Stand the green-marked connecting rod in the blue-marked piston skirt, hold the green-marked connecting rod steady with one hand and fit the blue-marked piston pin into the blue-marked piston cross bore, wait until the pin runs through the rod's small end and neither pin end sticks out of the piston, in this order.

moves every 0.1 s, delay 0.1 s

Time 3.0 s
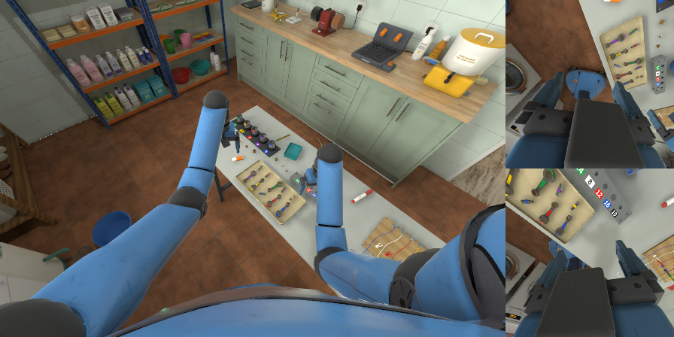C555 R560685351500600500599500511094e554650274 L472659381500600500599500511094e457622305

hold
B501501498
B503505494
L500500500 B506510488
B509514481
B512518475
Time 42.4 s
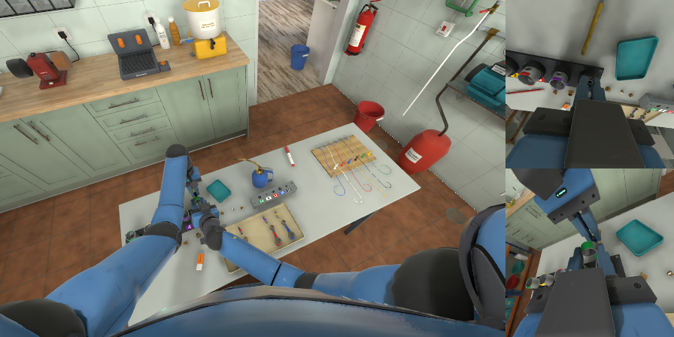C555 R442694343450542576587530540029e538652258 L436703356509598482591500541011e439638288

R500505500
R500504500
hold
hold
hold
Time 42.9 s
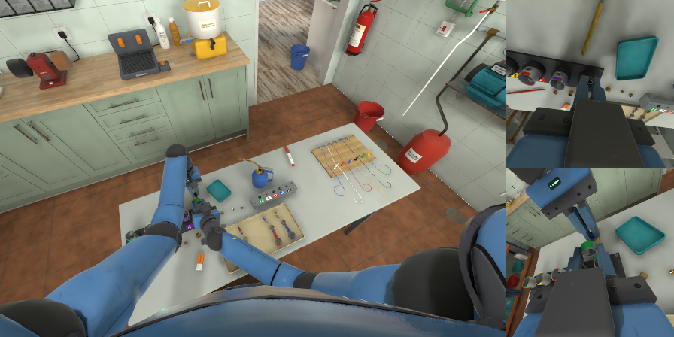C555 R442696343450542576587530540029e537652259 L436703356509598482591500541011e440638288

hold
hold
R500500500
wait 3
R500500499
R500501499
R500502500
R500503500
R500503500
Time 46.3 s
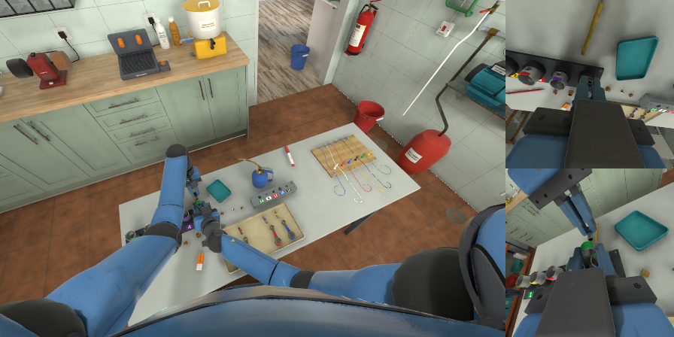C555 R441702343450542576587530540029e536651260 L436703356509598482591500541011e440638288

L501514498501500500500
L501519498501499501500
L500520498
L500518498
R500500500 L500515498
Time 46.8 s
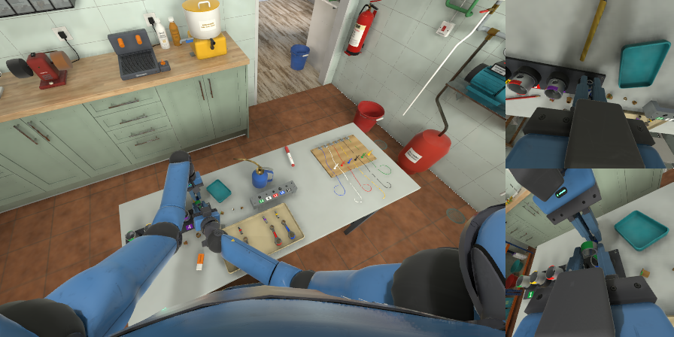C555 R441702343450542576587530540029e536651260 L436713355508598483591500542011e440638288

L500512499
L500507500
L501503500
L501501500
L500500500
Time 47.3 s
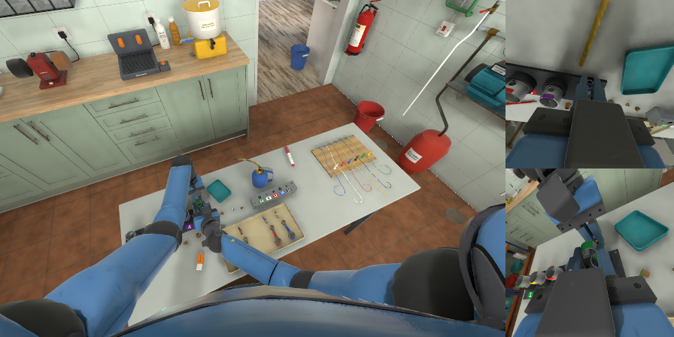C555 R441702343450542576587530540029e536651260 L436717355508598483591500542011e440638289

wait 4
L500499499
hold
L501499499
L501499499
hold
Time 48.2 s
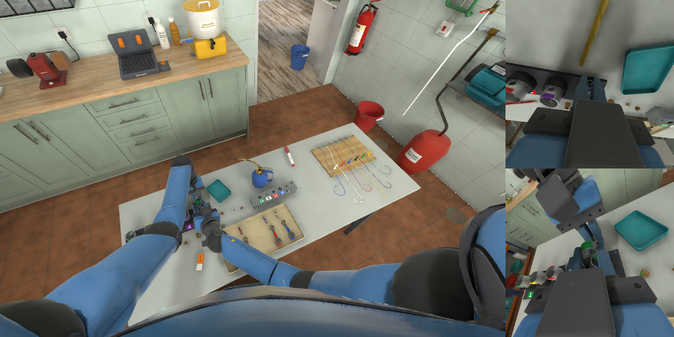C555 R441702343450542576587530540029e536651260 L437717355508598483591500542011e440638288

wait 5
L500499499
hold
L501499498
L502499498
L502500497
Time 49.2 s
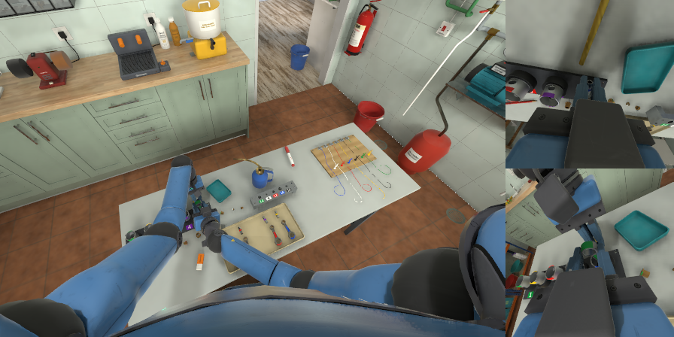C555 R441702343450542576587530540029e536651260 L437717354508598483591500542011e440639287

L502500496
L502500495
L502499496
L501499497
hold
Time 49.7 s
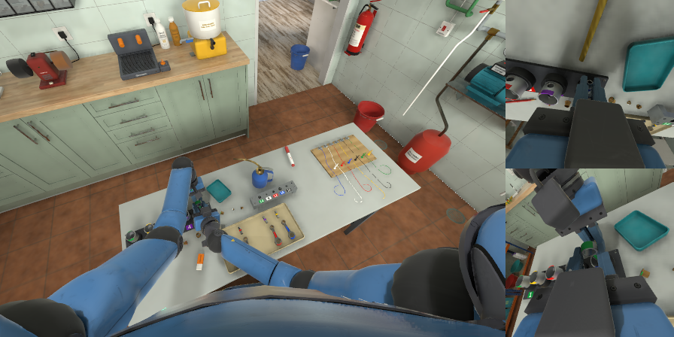C555 R441702343450542576587530540029e536651260 L438717353508598483591500542011e440640285

hold
hold
hold
hold
hold
R500499499500500500509 L500500499500500500514
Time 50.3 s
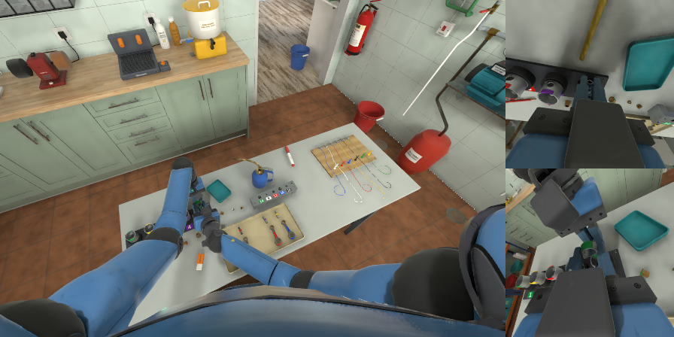C555 R441702343450542576587530540029e536651260 L438717352508598483591500542011e440640285

L500500499500500500511
hold
hold
R500500500
hold
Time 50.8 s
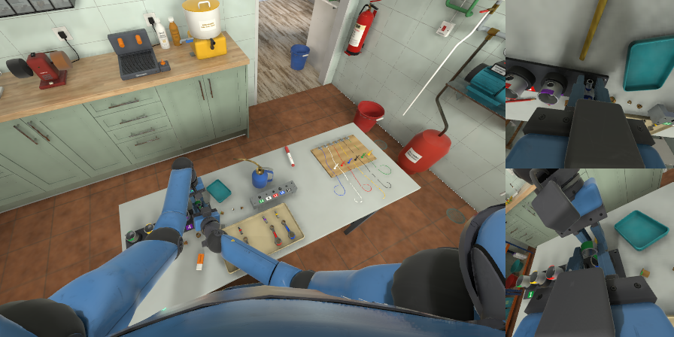C555 R441702343450542576587530540029e536651260 L438717352508598483591500542022e440640285

L500499502
R500499499 L498499506
L496500511
L496500514
R501500500 L500499514501500501500
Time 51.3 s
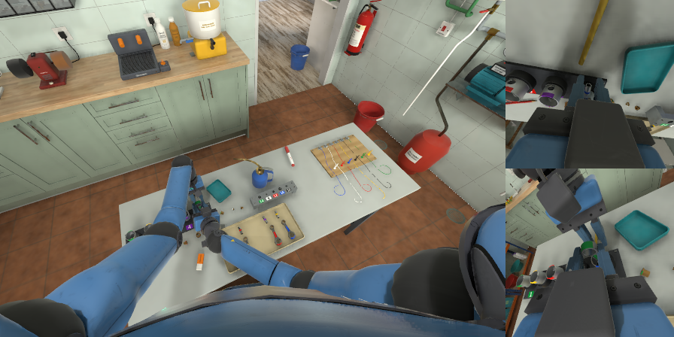C555 R441702343450542576587530540029e536651260 L437717356508598483591500542022e440638288

L507499510502499501500
R501499499 L509500504
L507500497500500500500
L504500495498500499500
L503500495497500498500
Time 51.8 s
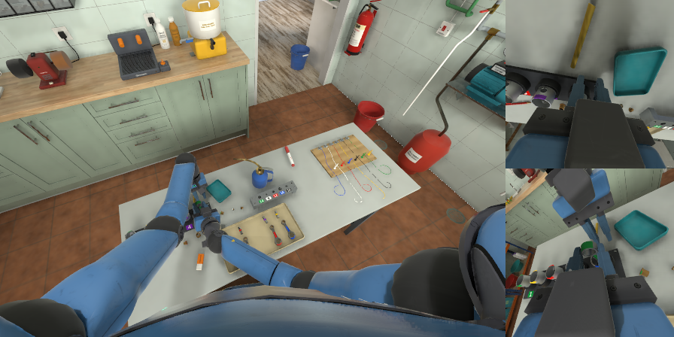C555 R441702343450542576587530540029e536652259 L440717358508598483591500542022e441636292

R499500500 L502500496497500498500
L501500497
R500499500 L500500498499500499500
L501500497498500499500
hold
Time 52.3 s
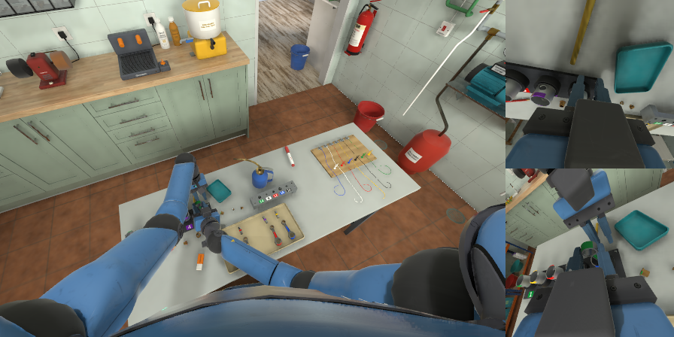C555 R441702343450542576587530540029e536651259 L440717356510597480591499542022e440635292

L501499499499500500500
hold
hold
R500500499500500500509 L501500499499501499500
L501500497498501499500
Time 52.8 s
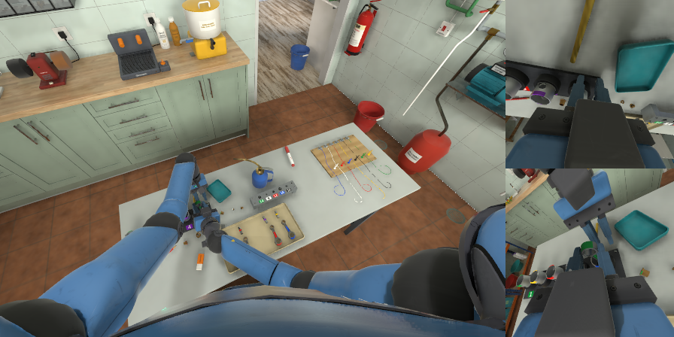C555 R441702343450542576587530540029e536652259 L441717356510597478591500542022e440635293

L502500496497500499500
L503500494496500498500
L503500494495500498500
R501499500 L502500495495500498500
L502500496
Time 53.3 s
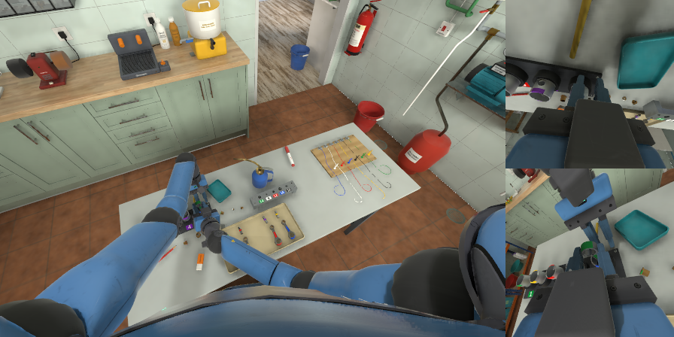C555 R441702342450542576587530540030e536652259 L442717354513595471591500541022e440632296

L502500496499500499500
L502500496
L501500496499500500500
L501500497
hold
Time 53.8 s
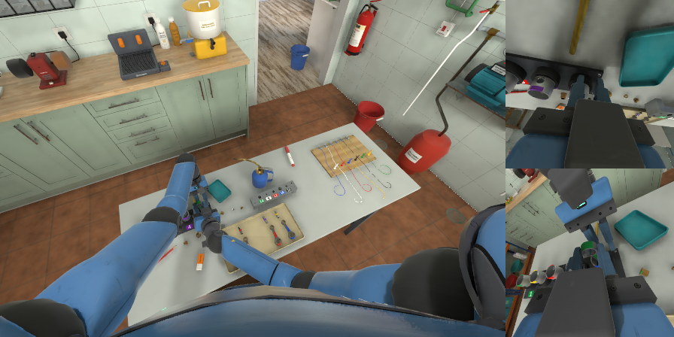C555 R442702343450542576587530540030e536652259 L443718352514594469591500541022e440632296

L501500498
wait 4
R500500500
hold
L500499501501500500500
L498498504502500501500
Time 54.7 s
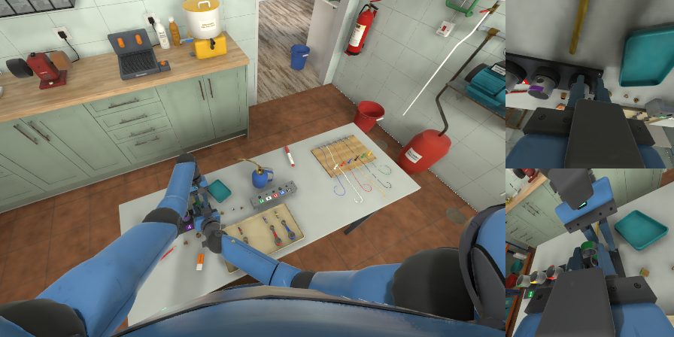C555 R442702342450542576587530540029e536652259 L443718352514594469591500541022e440633295

L493494509504500502500
R500499500500500500518 L487488512506500502506
L481481512505500502500
L477475512505500502512
L475472512505500502500
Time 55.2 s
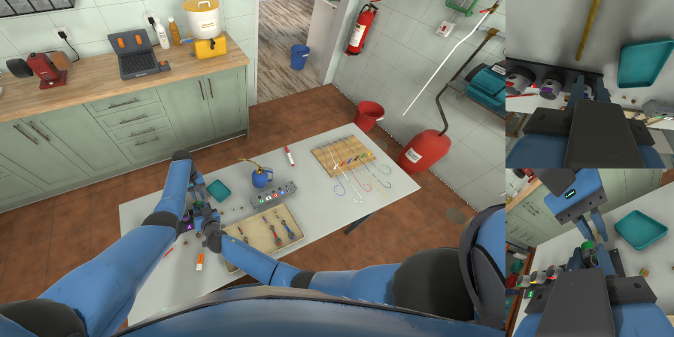C555 R441702343450542576587530540029e536652259 L437713356511597476591500541022e439634294

L475471511504500502504
L476472511504500502500
L479475510503500502500
R502499497 L484481508502500502500
R504497495 L490488505
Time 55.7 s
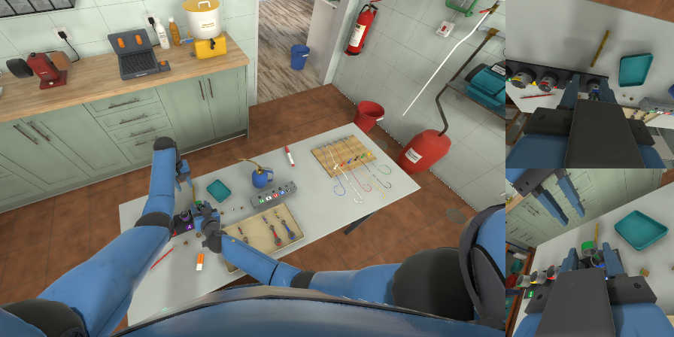C555 R441702343450542576587530540048e536652259 L424698363508598484591499541038e434634293

R507495491 L496495502501500501500
R511493486 L499498500
R517491482
R524490480
R529490478
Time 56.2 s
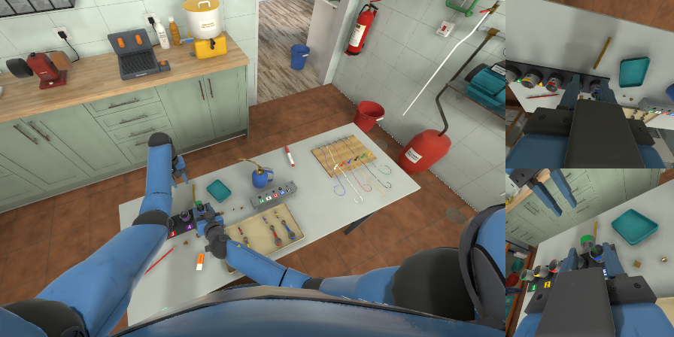C555 R447699337450542576587530540048e544653255 L421694364506599486591500541038e434633294

R530491479
R524494484
R515496490
R507498496
hold
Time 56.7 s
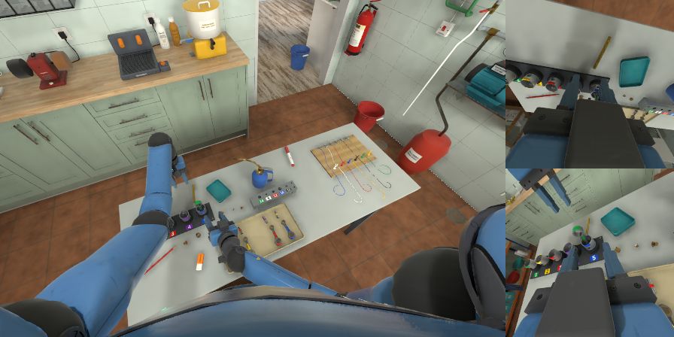C555 R460694327450542576587530540048e559653246 L421694364506599486591500541038e433633294

hold
hold
hold
hold
hold
hold
